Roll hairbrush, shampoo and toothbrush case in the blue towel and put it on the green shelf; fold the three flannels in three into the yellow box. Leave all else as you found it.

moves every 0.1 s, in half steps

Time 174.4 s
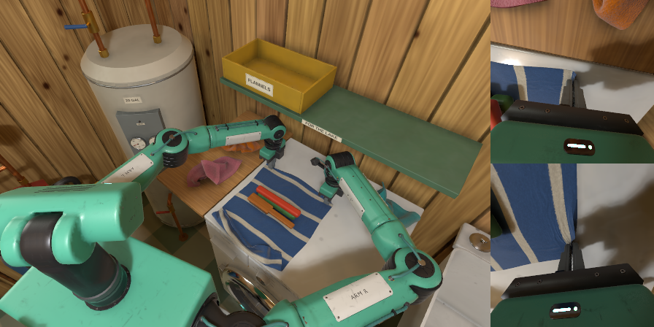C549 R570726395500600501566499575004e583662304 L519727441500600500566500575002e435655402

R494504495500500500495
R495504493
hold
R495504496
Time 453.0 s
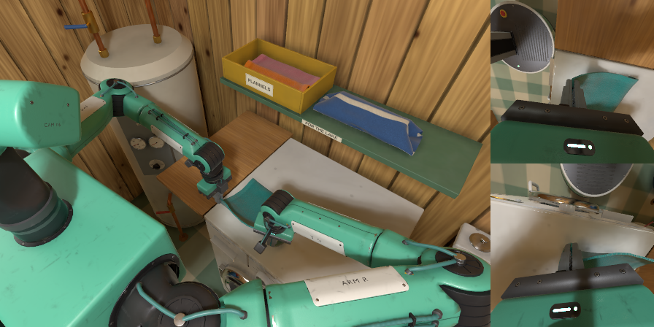C549 R512708347495600505407494536003e572616282 L469708387504600497566500575003e391632438

R489494488 L487494484499502502500
R492496491 L491496490
R495496496
hold
hold
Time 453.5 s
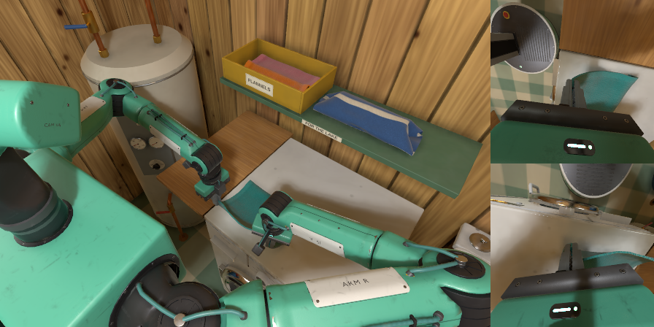C549 R511707345495600505407493536003e572616282 L467707385503600496567500574003e390632438

hold
R503486505 L503486505501500498500
R508472512501500498500 L511470515503500497500
R514458517503500497500 L519456521503500497500
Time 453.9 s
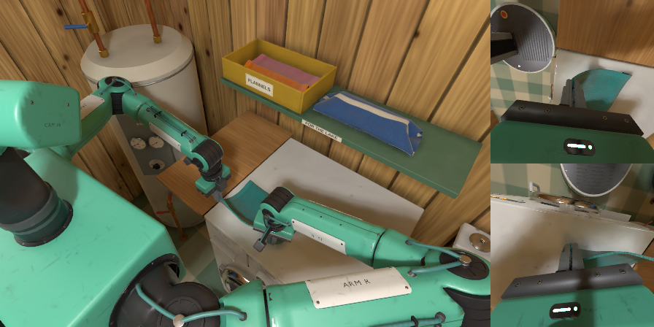C549 R512703347496600505407494537003e572614281 L469703387505600498567499575003e390630438

R516452521503500497500e500468497 L522450526503498497500
R519448524503500497500 L524448528503498497500
R521448525503500497500 L524446528503500497500e507464501
R522448526505500497500 L524446528504500495500
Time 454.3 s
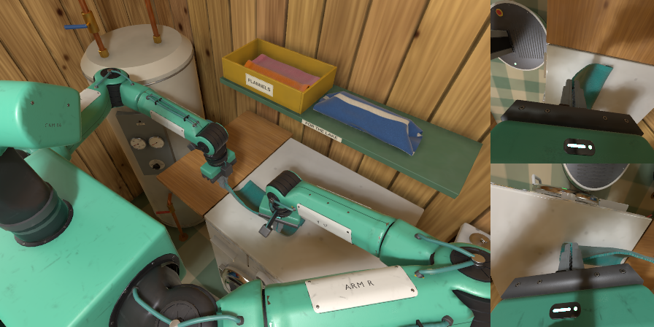C549 R517692353498600508407495537003e572608280 L475692393507600500566496575003e391623439

R522448526 L525446529504500495500
R522446526504500495500 L524448528505500497500
R523444529504500495500 L524446528505500497500
R522446526504498495500 L522446526504500495500
